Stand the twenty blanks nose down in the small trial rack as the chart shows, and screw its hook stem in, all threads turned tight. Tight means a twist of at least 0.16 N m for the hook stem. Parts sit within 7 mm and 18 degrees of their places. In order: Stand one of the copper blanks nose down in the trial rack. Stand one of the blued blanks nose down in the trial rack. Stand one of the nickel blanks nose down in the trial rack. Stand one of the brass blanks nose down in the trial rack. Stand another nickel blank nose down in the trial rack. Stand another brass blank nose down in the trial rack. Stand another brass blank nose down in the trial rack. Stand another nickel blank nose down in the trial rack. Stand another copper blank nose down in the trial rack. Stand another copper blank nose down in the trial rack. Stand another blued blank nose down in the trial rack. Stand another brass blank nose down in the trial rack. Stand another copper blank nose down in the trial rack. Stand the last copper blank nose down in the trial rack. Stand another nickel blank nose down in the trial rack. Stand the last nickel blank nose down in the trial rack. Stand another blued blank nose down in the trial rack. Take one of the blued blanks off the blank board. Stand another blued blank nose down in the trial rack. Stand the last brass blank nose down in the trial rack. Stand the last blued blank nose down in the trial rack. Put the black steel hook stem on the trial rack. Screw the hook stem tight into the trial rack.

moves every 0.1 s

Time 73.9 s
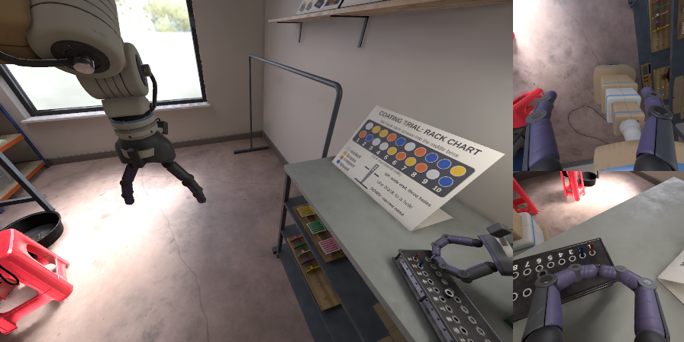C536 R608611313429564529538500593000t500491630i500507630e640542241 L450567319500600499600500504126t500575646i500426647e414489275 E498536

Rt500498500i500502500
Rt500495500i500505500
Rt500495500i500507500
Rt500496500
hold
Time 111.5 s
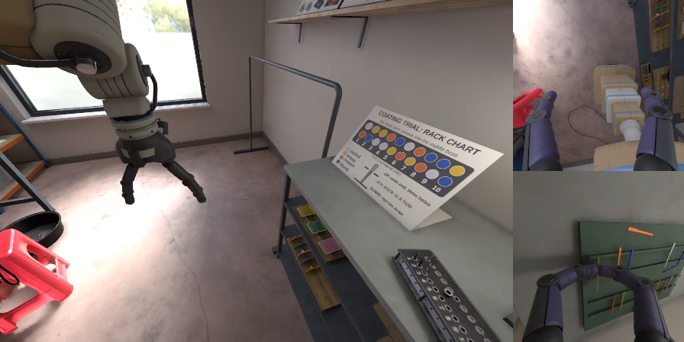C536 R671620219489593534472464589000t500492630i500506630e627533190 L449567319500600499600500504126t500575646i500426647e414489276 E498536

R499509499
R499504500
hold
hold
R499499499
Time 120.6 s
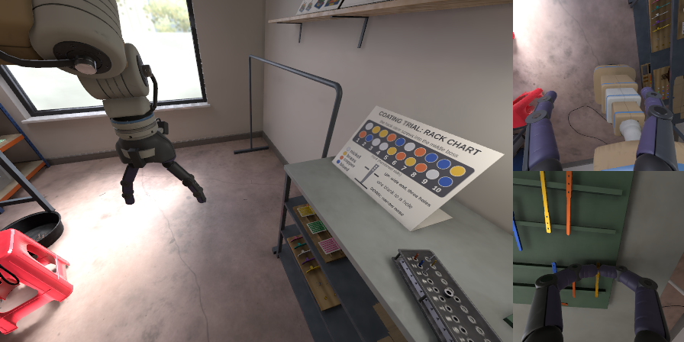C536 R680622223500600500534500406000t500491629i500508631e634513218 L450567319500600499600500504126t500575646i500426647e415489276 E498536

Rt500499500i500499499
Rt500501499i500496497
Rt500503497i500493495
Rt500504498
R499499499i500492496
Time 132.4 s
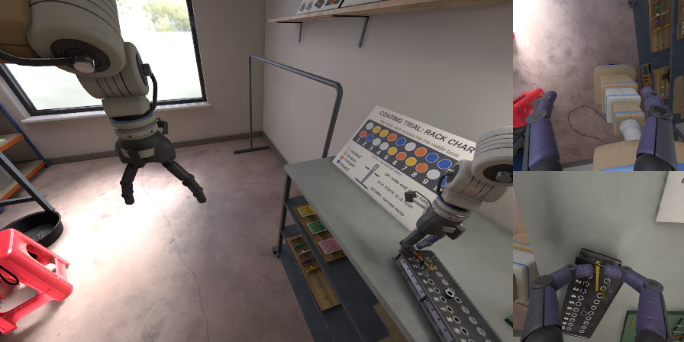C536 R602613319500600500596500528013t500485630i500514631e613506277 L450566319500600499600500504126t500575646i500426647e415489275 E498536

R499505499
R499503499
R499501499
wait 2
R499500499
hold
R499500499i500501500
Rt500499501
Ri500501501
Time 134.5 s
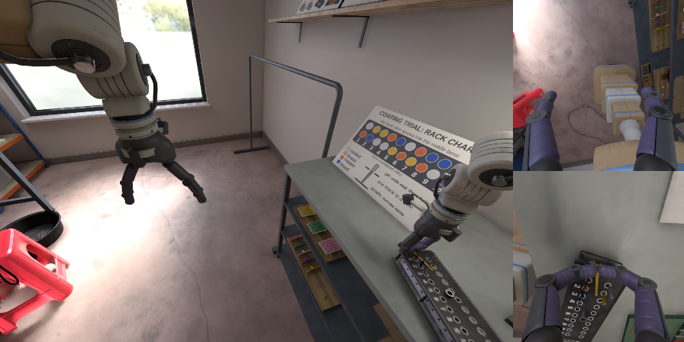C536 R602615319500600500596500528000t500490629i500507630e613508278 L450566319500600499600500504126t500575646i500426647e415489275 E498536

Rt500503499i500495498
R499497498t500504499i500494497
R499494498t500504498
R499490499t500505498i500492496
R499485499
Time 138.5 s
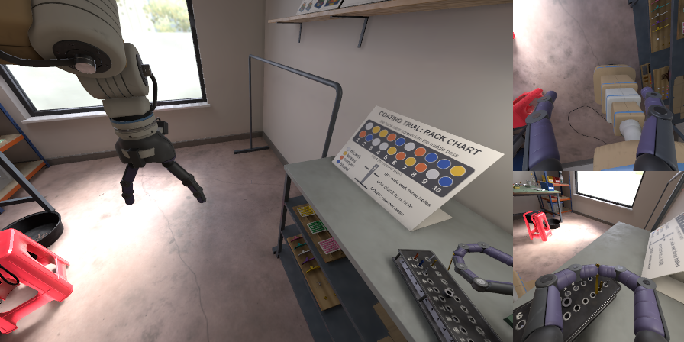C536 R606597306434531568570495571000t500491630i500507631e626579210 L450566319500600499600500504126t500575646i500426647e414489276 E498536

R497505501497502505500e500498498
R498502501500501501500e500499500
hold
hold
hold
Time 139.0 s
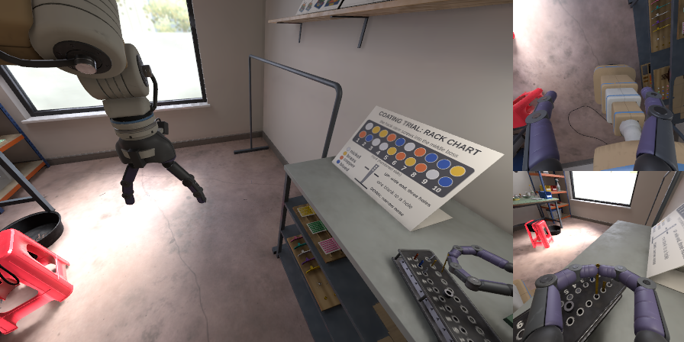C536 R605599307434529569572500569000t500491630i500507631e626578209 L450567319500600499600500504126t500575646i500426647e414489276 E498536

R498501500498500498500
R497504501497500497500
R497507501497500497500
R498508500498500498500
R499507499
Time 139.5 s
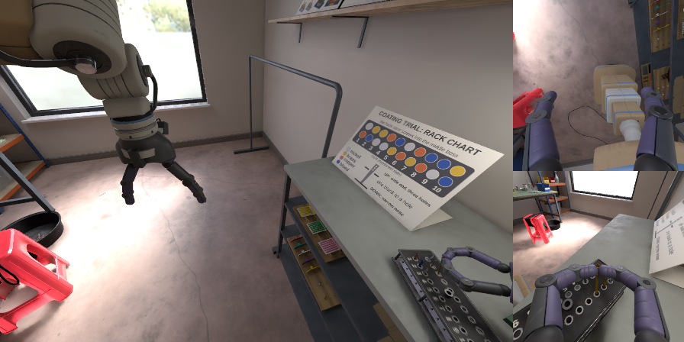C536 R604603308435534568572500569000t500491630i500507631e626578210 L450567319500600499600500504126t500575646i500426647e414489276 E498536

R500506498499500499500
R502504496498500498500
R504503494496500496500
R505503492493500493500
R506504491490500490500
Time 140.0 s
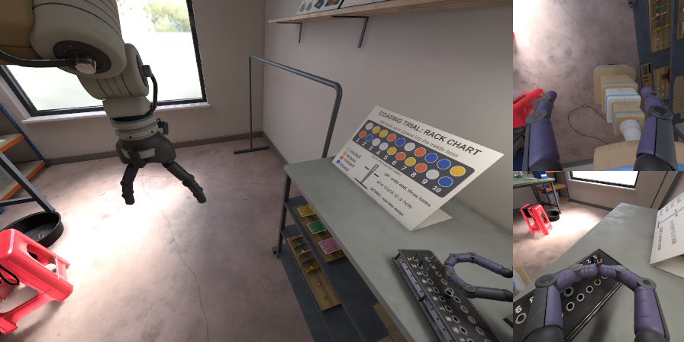C536 R607606305438545564572500569000t500491630i500507631e628576210 L450567319500600499600500504126t500575646i500426647e414489276 E498536

R504505494488500488500
R501507497487500487500
R499507499488500489500
R498505500491500492500
R499502500495500495500
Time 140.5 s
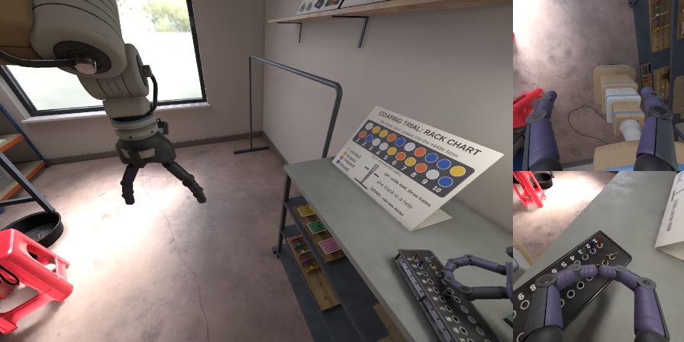C536 R608611304448567553572500569000t500491630i500507631e633568214 L450567319500600499600500504126t500575646i500426647e414489276 E498536

R499500499
R499499498499500499500
hold
hold
hold
Rt500503499i500496498
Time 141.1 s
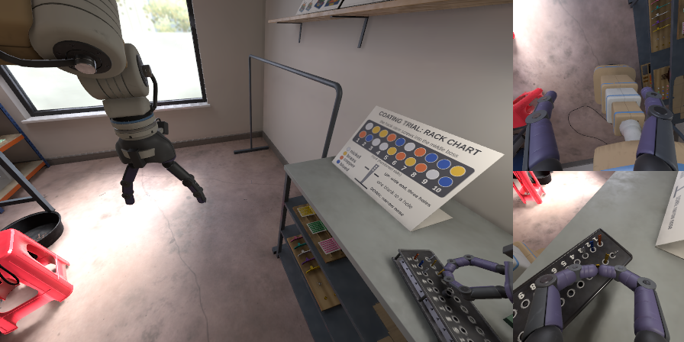C536 R608611304449568553572500569000t500491630i500507631e633567215 L450567319500600499600500504126t500575646i500426647e414489276 E498536

Rt500500501i500499500
Rt500498500i500502500
Rt500495500i500505500
Rt500494500i500508500
Rt500496500
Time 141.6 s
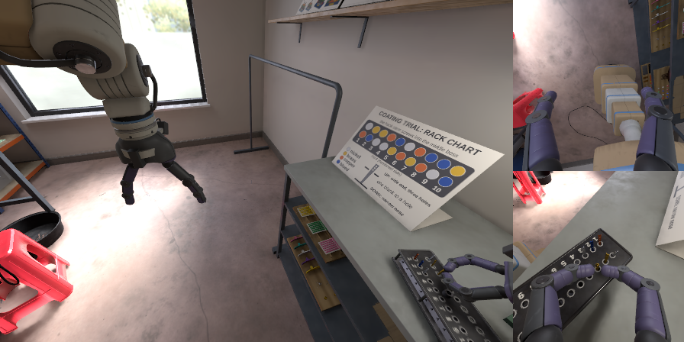C536 R608611304449568553572500569010t500485630i500512631e633567215 L450567319500600499600500504126t500575646i500426647e414489276 E498536

hold
hold
R499497499
R500493499e502494499
R500489499499499497500e507484503
R501486500496496493500e511476512
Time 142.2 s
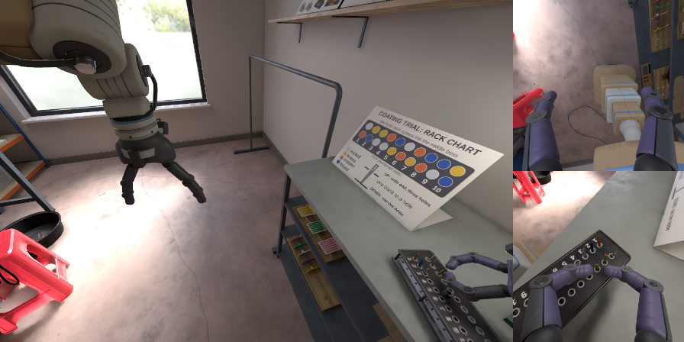C536 R608609304450569552572499570014t500484630i500515631e634564215 L450567319500600499600500504126t500575646i500426647e414489276 E498536

R501486503491492488500
R502487505487489483500
R502488507484486479500
R501488508483485476500
R500489508482485476500
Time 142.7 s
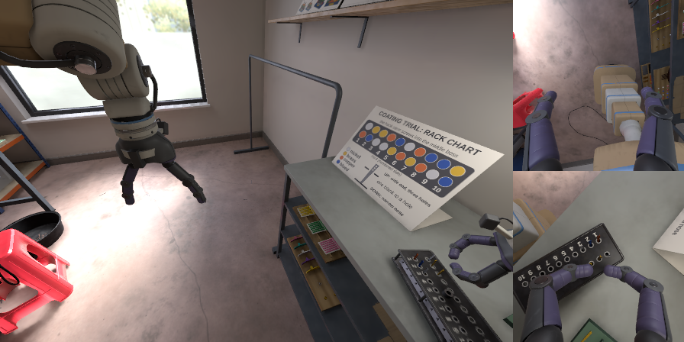C536 R610604306469592524554497584014t500484630i500515631e640541238 L450567319500600499600500504126t500575646i500426647e414489276 E498536

R500490508482485476500e479436567
R503490506483484477500e469437560
R509490502486485478500e463446549
R518492494490485483500e472462528
R530494484494485490500e489476501
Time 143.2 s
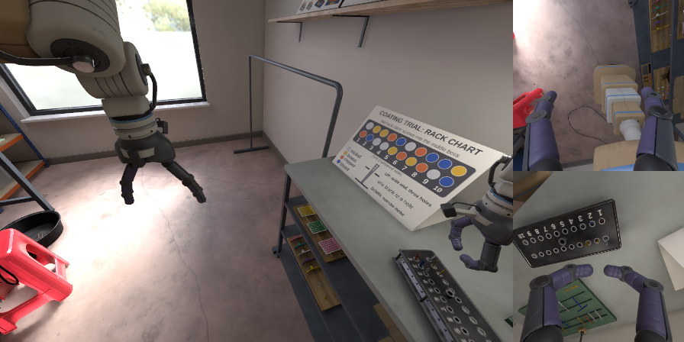C536 R616600307505600493529505596014t500484630i500515631e627512263 L450566319500600499600500504126t500575646i500426647e415489275 E498536

R542496474498485497500e505486478
R550498467501485501500e512491462
R552500464502486503500e511491459
R550501465502487503500e509496463
R550504466502488502500e509503468
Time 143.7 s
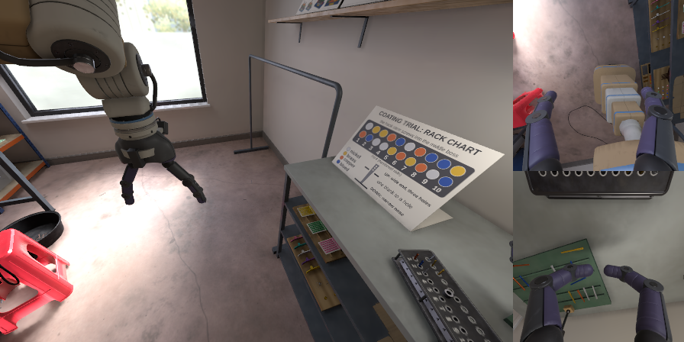C536 R641600292505600496503504600014t500484630i500515631e631508245 L450567319500600499600500504126t500575646i500426647e414489276 E498536

R548509467502489502500e508508476
R546511468501491501500
R546513468501491501500
R545514469501492501500
R543515471501492501500
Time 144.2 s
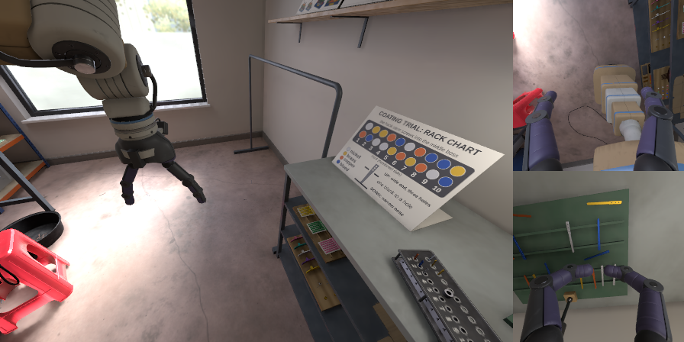C536 R667607276501600499485501599014t500484630i500515631e635513236 L450567319500600499600500504126t500575646i500426647e414489276 E498536

R534516477501494500500
R523518483501496500500
R512516490
R504512496500499499500
R500506499
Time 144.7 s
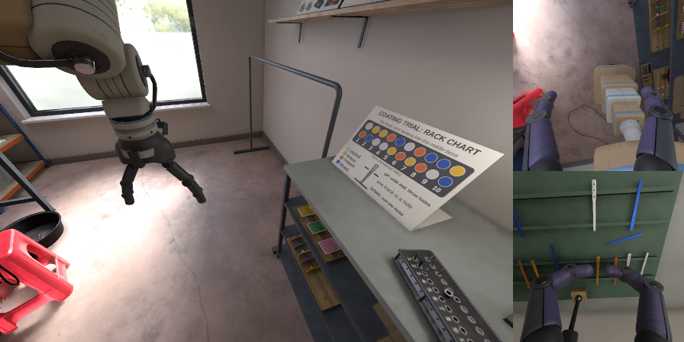C536 R678616269499600501478499598014t500484630i500515631e637520237 L449567319500600499600500504126t500575646i500426647e414489276 E498536

R498502499
R498500499
hold
hold
hold
R498501498
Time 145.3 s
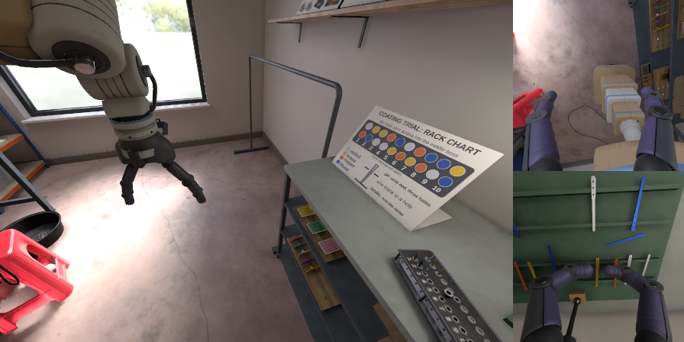C536 R678617269500600500478500598014t500484630i500515631e637521237 L449567319500600499600500504126t500575646i500426647e414489276 E498536

R498504498
R499508498
R499509498
R498508499
R498504499
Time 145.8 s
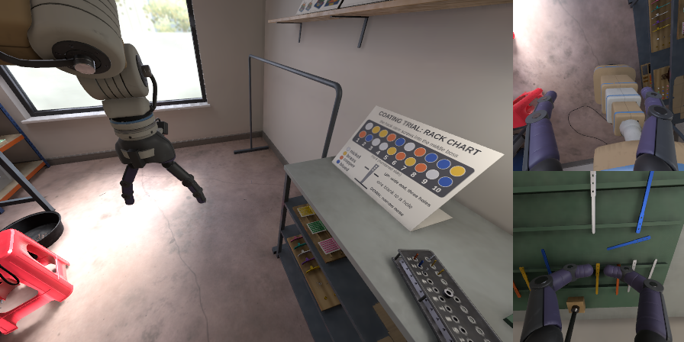C536 R678622269500600500478499598014t500484630i500515631e638524238 L449567319500600499600500504126t500575646i500426647e414489276 E498536

R499501498
hold
hold
R499500498499500500500
hold
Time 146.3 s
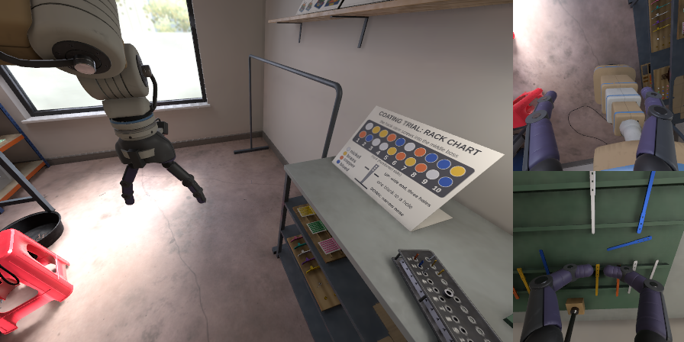C536 R678622269500600500478500598013t500485630i500515630e638524238 L450567319500600499600500504126t500575646i500426647e414489276 E498536

hold
R498499498t500506500i500495500
hold
Ri500495500
Rt500503500i500496500
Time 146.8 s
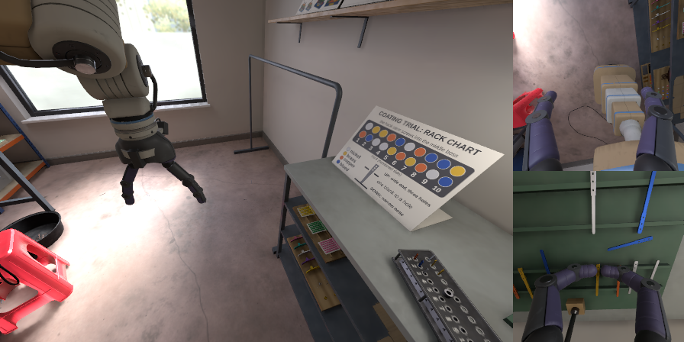C536 R678622269500600500478500598003t500490629i500510630e638524238 L450567319500600499600500504126t500575646i500426647e414489276 E498536

Rt500503501i500496501
Ri500496501
Rt500499500i500499500
Rt500501498i500497497
Rt500503497i500494496
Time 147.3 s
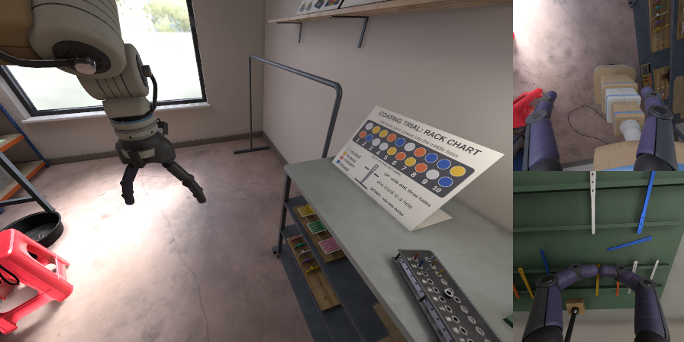C536 R678622269500600500478500598000t500491630i500508630e638524238 L450567319500600499600500504126t500575646i500426647e414489276 E498536

Rt500504497i500493496
hold
R499497499
R498494499
R497489499501501500500
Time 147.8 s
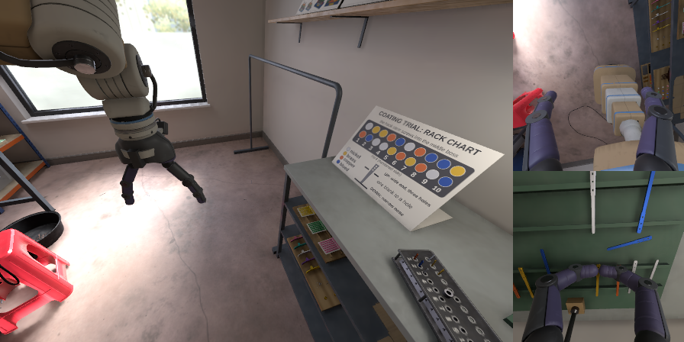C536 R678621269500600500478500598000t500491629i500508630e638524238 L450567319500600499600500504126t500575646i500426647e414489276 E498536

R494484500502502501500
R486479502504504504500
R477477505507508508500
R467473509510512512500
R458471512512515516500
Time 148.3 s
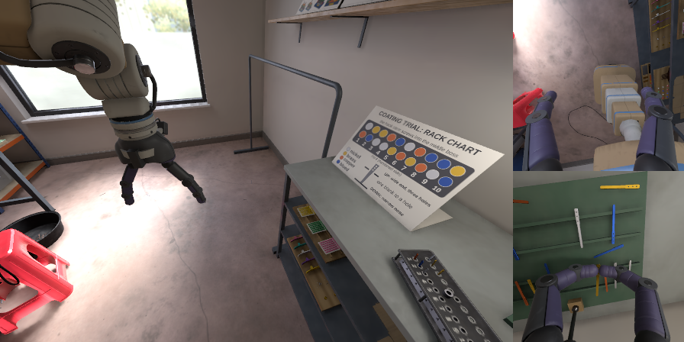C536 R669611272490599510491489599000t500491629i500508630e637517230 L449567319500600499600500504126t500575646i500426647e414489276 E498536

R452471514513517519500
R448473516513518522500
R446476516513518524500
R446480517512518525500
R445484517511517527500
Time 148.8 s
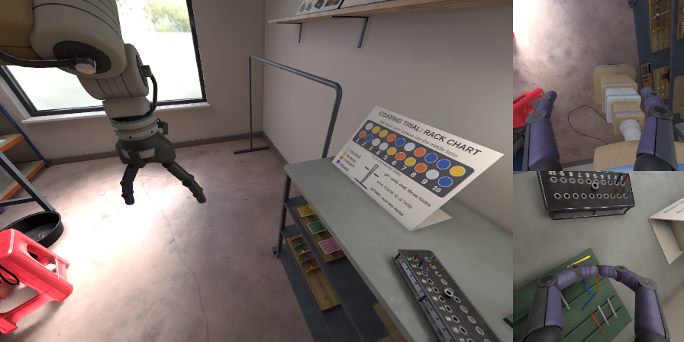C536 R641598282463584540531471591000t500491629i500508630e634520209 L450567319500600499600500504126t500575646i500426647e414489276 E498536

R443487518510515529500
R443491519509514530500
R442494519508513532500
R446499517507511531500
R449503517507509528500
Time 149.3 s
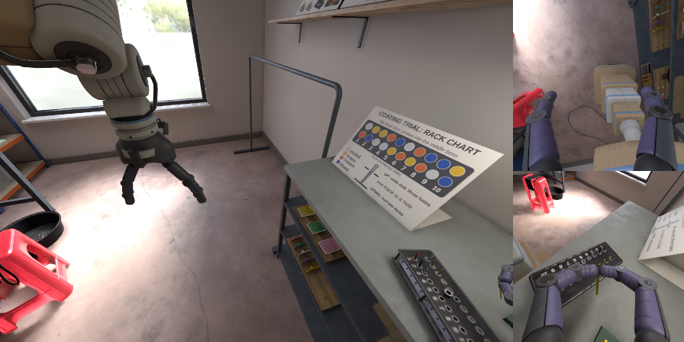C536 R611594292439549562565486575000t500491629i500508630e632538197 L450567319500600499600500504126t500575646i500426647e414489276 E498536

R458506515505507523500
R469508511504505517500
R482508506502502509500
R491506503501501503500
R497503501
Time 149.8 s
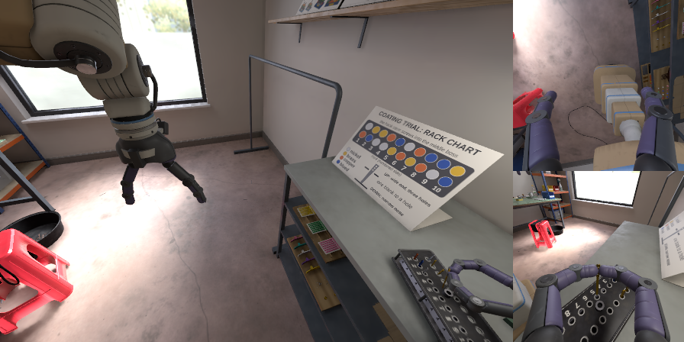C536 R597598298434529569572500569000t500491629i500508630e632550197 L450567319500600499600500504126t500575646i500426647e414489276 E498536

R499501500
hold
R499499499
hold
hold
R498501500499500499500
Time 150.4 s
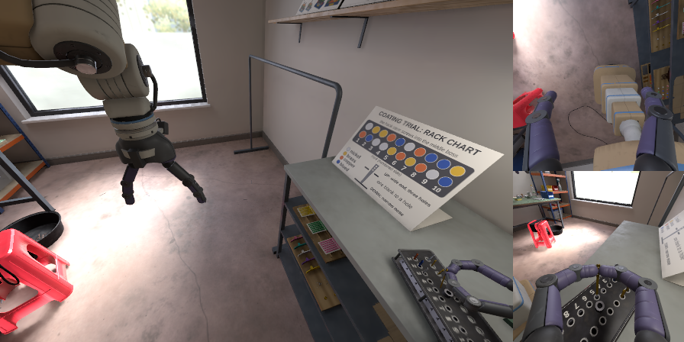C536 R597599298434529569572500569000t500491629i500508630e632550198 L450567319500600499600500504126t500575646i500426647e414489276 E498536

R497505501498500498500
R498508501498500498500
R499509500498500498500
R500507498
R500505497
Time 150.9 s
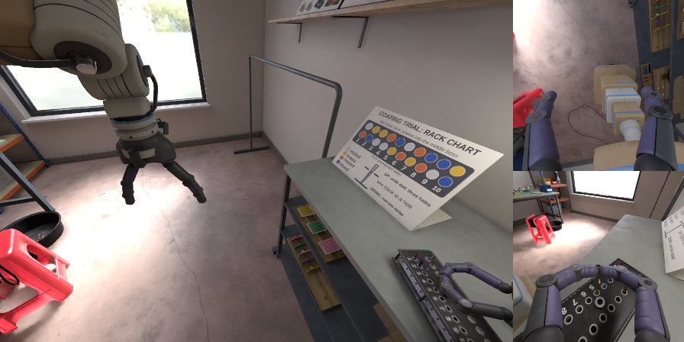C536 R596603299435533568572500569000t500491629i500508630e633550200 L450567319500600499600500504126t500575646i500426647e414489276 E498536

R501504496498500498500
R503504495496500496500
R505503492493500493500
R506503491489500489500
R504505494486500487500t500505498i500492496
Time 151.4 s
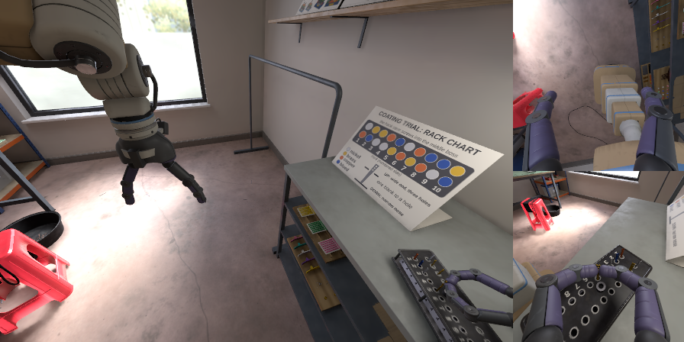C536 R599607295440550563572500569000t500491630i500508630e633545200 L450567319500600500600500504126t500575646i500426647e414489276 E498536

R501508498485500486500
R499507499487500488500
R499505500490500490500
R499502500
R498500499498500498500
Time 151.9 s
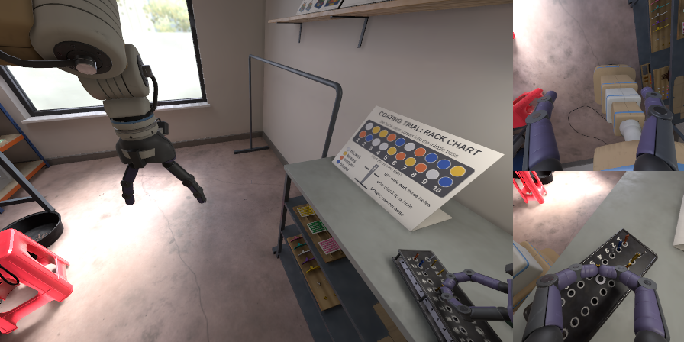C536 R600611295450569553572500569000t500491630i500507631e636541206 L450567319500600499600500504126t500575646i500426647e414489276 E498536

hold
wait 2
Rt500503498i500496497
Rt500501500i500499500
Rt500498500i500502500
Rt500495500i500505500
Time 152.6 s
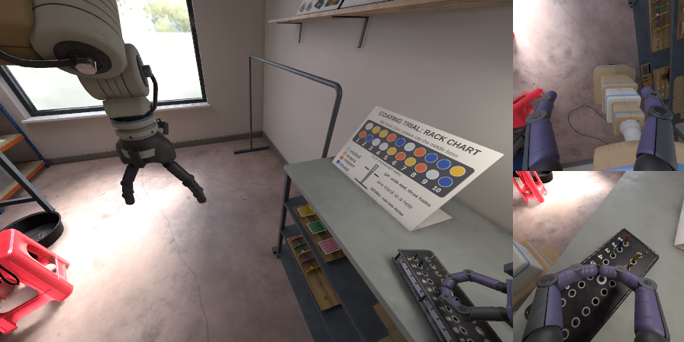C536 R599611295450569552572500569001t500490631i500508631e636540206 L450567319500600499600500504126t500575646i500426647e414489276 E498536

Rt500493500i500507500
Rt500495500
hold
hold
R500497499
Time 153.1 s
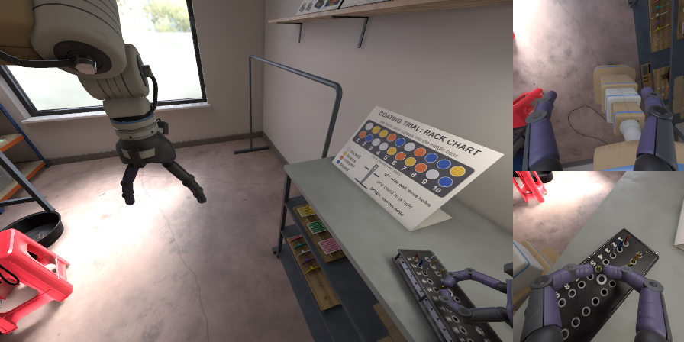C536 R599611295450569552572500569013t500484631i500514631e636540206 L450567319500600499600500504126t500575646i500426647e414489276 E498536

R500494498500499499500
R503489496502495496500
R508485494505489490500
R515484492509480483500
R521486489513470475500
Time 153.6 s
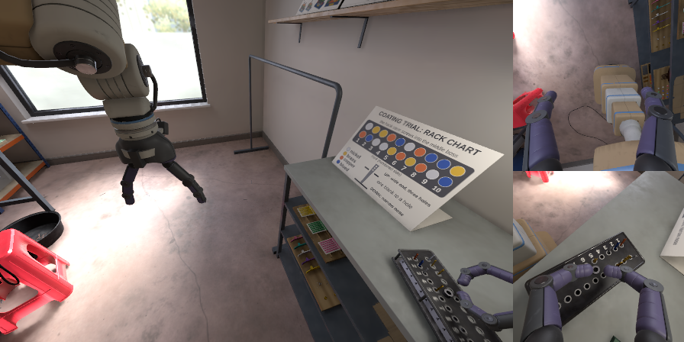C536 R604605293453573548554480582014t500484631i500515631e636538204 L450567319500600499600500504126t500575646i500426647e414489276 E498536

R526488487515463471500e500490501
R528489486516459469500
R528491486515456469500
R527493486514455470500
R528495486513453471500
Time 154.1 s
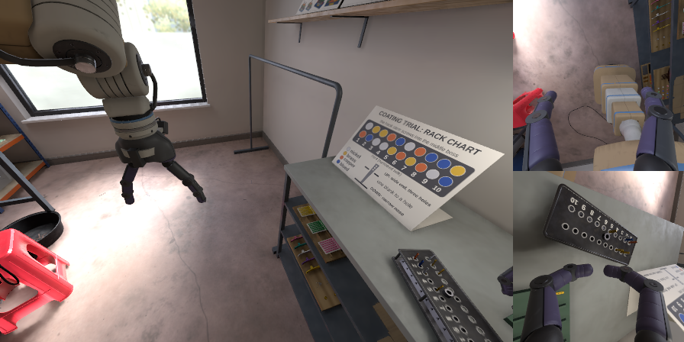C536 R620601285463585538464449578014t500484631i500515631e635530205 L450566319500600499600500504126t500575646i500426647e414489276 E498536

R528497486511453473500
R528498486510453474500e502490511
R528500486509451475500
R528502486508450476500
R528503486506449478500
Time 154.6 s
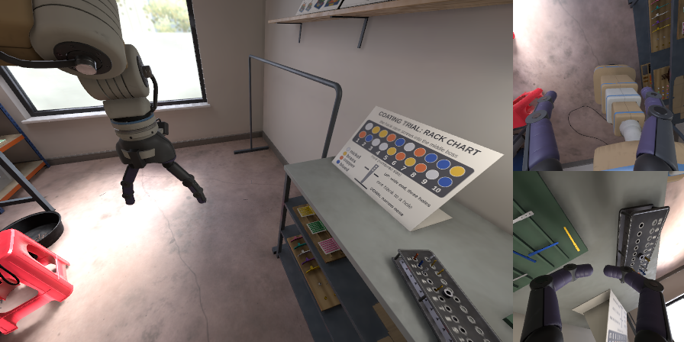C536 R636602278474593525404472506014t500484631i500515631e635524209 L450567319500600500600500504126t500575646i500426647e414489276 E498536

R528504486504449480500
R528506486504448481500
R527508486503449482500
R527509486501448483500
R528511486499446485500
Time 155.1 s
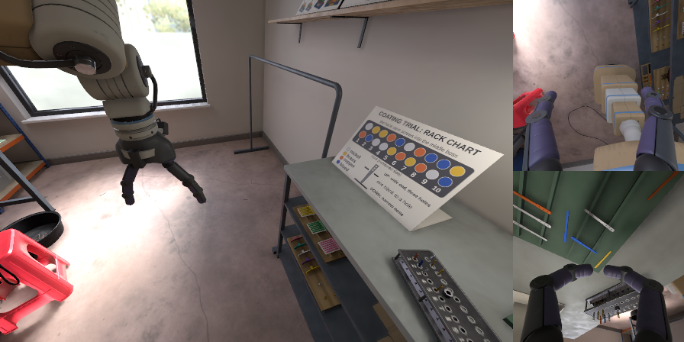C536 R651607271487599511439501421014t500484631i500515631e635518216 L450567319500600500600500504126t500575646i500426647e414489276 E498536

R527513486498446487500
R526515487497449489500e503502518
R524515487497454490500
R517512490497465493500
R510509493498478495500
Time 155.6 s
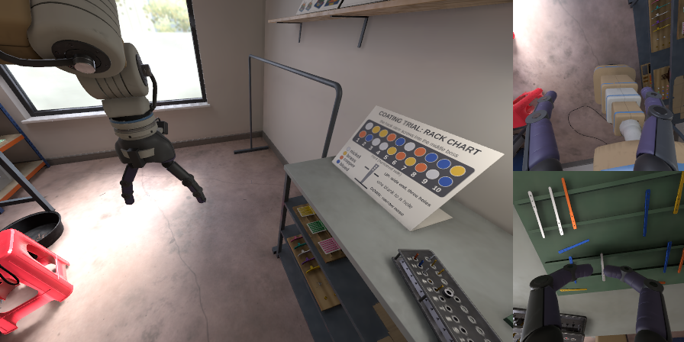C536 R664615265499600500515501401014t500484631i500515631e636517225 L450567319500600500600500504126t500575646i500426647e414489276 E498536

R504505497499489498500
R501502498500495499500
hold
R499498499500500499500
hold
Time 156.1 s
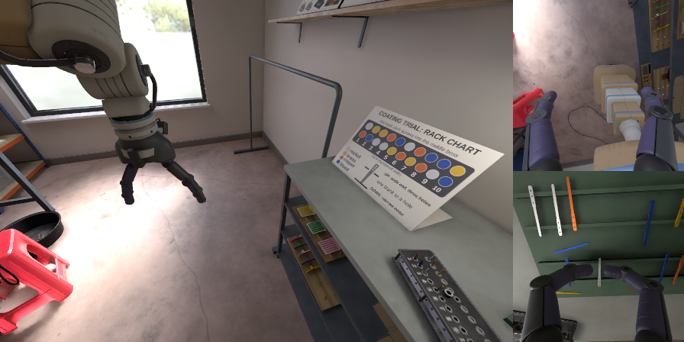C536 R665616264500600500522500402014t500484631i500515631e637517226 L450567319500600499600500504126t500575646i500426647e414489276 E498536

hold
hold
R492498496
R484497494500499500500
R476497492500498500500
R473498492500498500500
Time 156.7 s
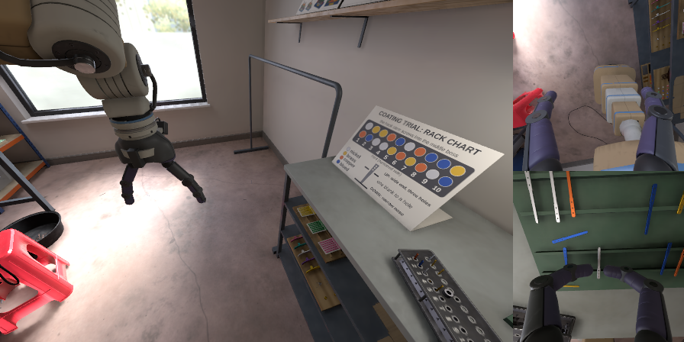C536 R659616262501600500523500403014t500484631i500515631e635515222 L449567319500600499600500504126t500575646i500426647e414489276 E498536

R480499493
R489500495500499501500
R495501498
R497500499
hold
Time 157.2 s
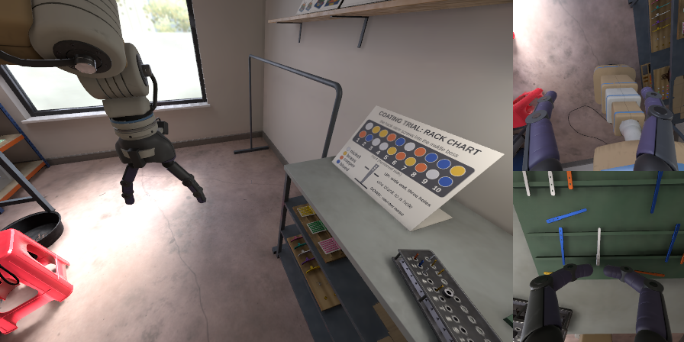C536 R653617261500600500524500403014t500484631i500515631e635513220 L450567319500600499600500504126t500575646i500426647e414489276 E498536

hold
hold
R499501499
R499505499
R500509499501500500500
R500510499
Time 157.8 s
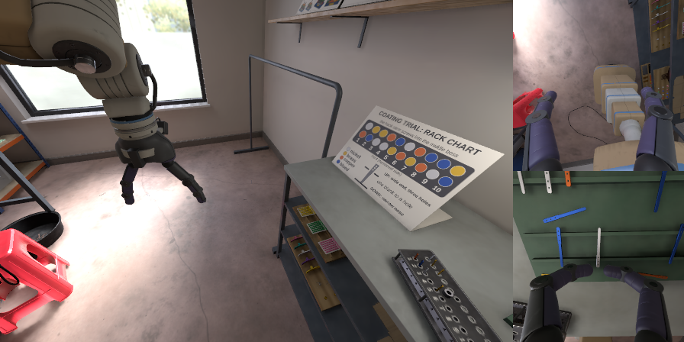C536 R654619261500600500524500403014t500484631i500515631e635515221 L450567319500600499600500504126t500575646i500426647e414489276 E498536

R499508500
R499505499
hold
hold
hold
Rt500506500i500495500
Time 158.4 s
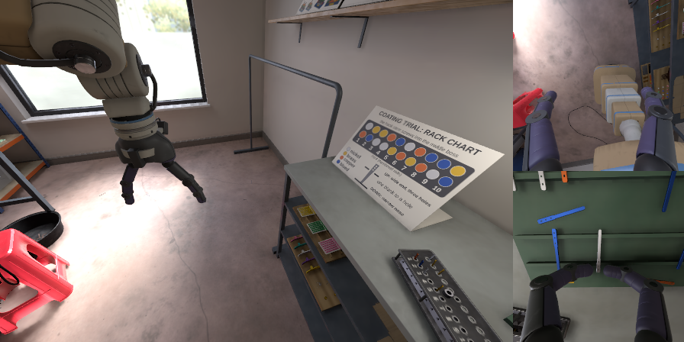C536 R654622261500600500524501403013t500484630i500514631e636516221 L450567319500600499600500504126t500575646i500426647e414489276 E498536

hold
Ri500495500
Rt500503500i500495500
R499499499t500503500i500495500
Rt500503500i500495500
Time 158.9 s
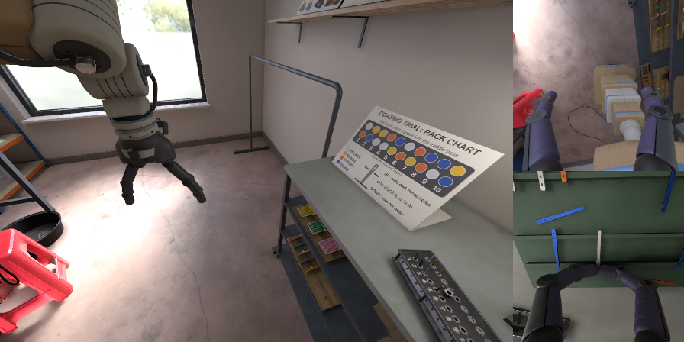C536 R654622261500600500524500403000t500491630i500508631e636516221 L450567319500600499600500504126t500575646i500426647e414489276 E498536

Rt500499499i500499499
Rt500501498i500496497
Rt500504497i500493495
hold
Ri500493496
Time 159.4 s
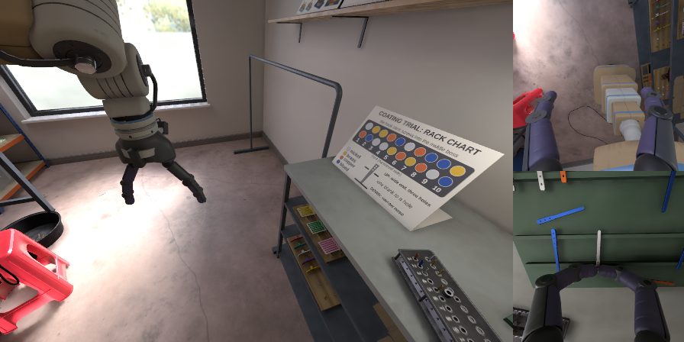C536 R654622261500600500524500403000t500491629i500507630e636516221 L450567319500600499600500504126t500575646i500426647e414489276 E498536

R499497499
R499494499
R498489500
R496485502501502501500
R490480505504505504500
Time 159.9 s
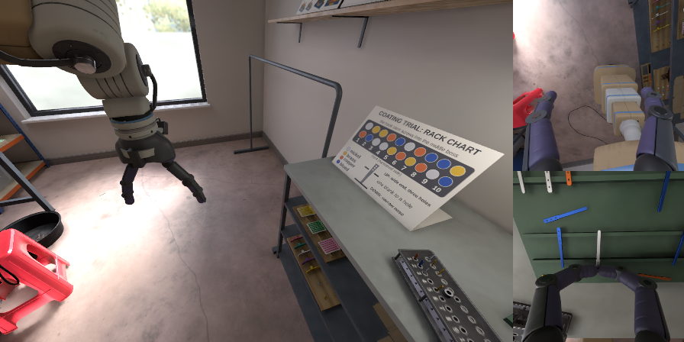C536 R653618261499600501523501403000t500491630i500507630e635514220 L450567319500600499600500504126t500575646i500426647e414489276 E498536

R482475510506509507500
R474471517509515512500e495497482
R466469523512519516500
R462469526512521519500
R459471527512521522500
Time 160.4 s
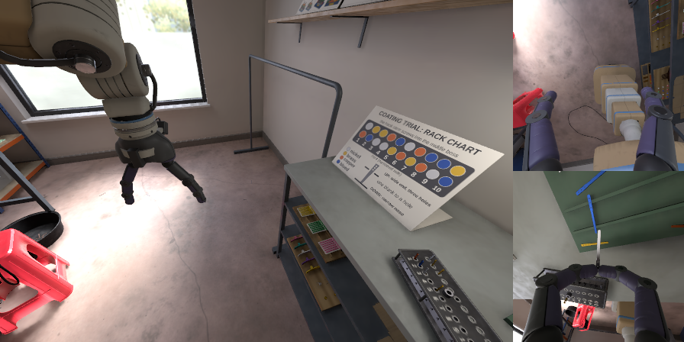C536 R638604272480596521493520402000t500491630i500507630e632512210 L450566319500600499600500504126t500575646i500426647e414489276 E498536

R456475530511522525500
R455480530510522527500
R455486531509521528500
R455491531508519529500
R456497531507517530500
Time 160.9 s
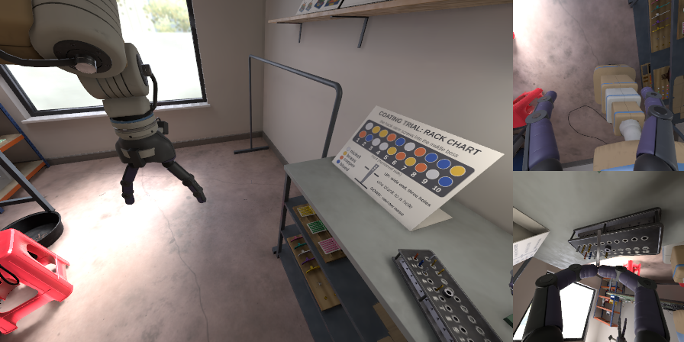C536 R614594289453573549446519418000t500491630i500507630e633524202 L450567319500600499600500504126t500575646i500426647e414489276 E498536

R458502529506515529500
R465506524504512524500
R474509517502508517500
R484509510502505509500
R493506505
